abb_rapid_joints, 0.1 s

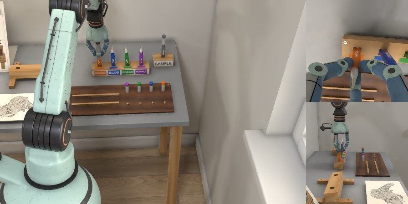R joints -17 37 80 -2 54 105, 539 171 906, 0 1 -100, 5 -100 -1, 9, tips 0 -15 147, 7 7 145, -12 4 146. Torso joints 250. Base. Camera -658 -606 2015, 65 29 -70, 41 -91 1
MoveAbsJ [-16.9,36.6,80.5,-2.5,54.1,105.0], vmax, fine, tool0;
g_MoveTo 8.5;
Set_thumb [0.0,-14.6,146.8];
Set_index [6.9,7.2,145.1];
Set_middle [-11.6,4.1,146.4];
Set_torso [249.5];
Set_base [0.0,0.0,0.0];

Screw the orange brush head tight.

MoveAbsJ [-17.0,37.5,78.8,-2.6,55.3,105.4], vmax, fine, tool0;
g_MoveTo 0.0;
Set_thumb [1.0,-2.3,140.7];
Set_index [-3.0,1.2,139.4];
Set_middle [-1.4,-7.0,138.3];
Set_base [0.0,-0.1,0.0];
